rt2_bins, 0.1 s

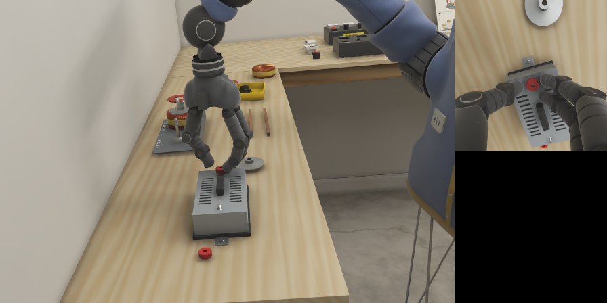R 661 6 82, -1 0 -100, -87 49 1, 24, tips 0 -24 177, 15 23 178, -15 23 178. Camera 746 914 494, -10 -91 -40, -98 15 -9

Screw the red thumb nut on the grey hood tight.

0 128 128 128 128 127 167 214 128 128 128 128 128 128 128 128 128
